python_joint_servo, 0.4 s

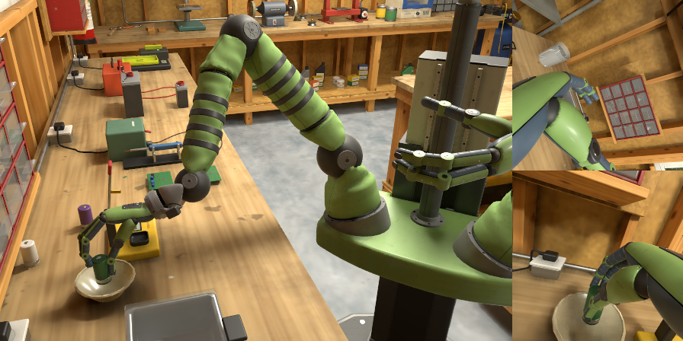R joints 50 18 28 124 34 -49 -24, 614 -550 78, 51 -18 -84, 46 -77 44, 32, tips 15 20 147, 23 67 144, 6 67 144. L joints -18 -6 -2 123 91 31 -15, 509 15 452, 2 -100 6, -96 -1 27, 118, tips 15 27 141, 23 -110 144, 6 -110 144. Torso joints 422. Camera 1118 104 680, -78 -44 -45, -49 87 -1
right.servo_j([0.865, 0.318, 0.497, 2.169, 0.591, -0.850, -0.421])
right.gripper.move(0.032)
right.move_thumb(0.015, 0.020, 0.147)
right.move_index(0.023, 0.067, 0.144)
right.move_middle(0.006, 0.067, 0.144)
left.servo_j([-0.311, -0.101, -0.037, 2.149, 1.597, 0.544, -0.257])
left.gripper.move(0.118)
left.move_thumb(0.015, 0.027, 0.141)
left.move_index(0.023, -0.110, 0.144)
left.move_middle(0.006, -0.110, 0.144)
torso.move(0.422)

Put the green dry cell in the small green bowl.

right.servo_j([0.867, 0.384, 0.481, 2.176, 0.529, -0.908, -0.379])
right.gripper.move(0.017)
right.move_thumb(0.015, 0.033, 0.148)
right.move_index(0.022, 0.058, 0.141)
right.move_middle(0.006, 0.061, 0.142)
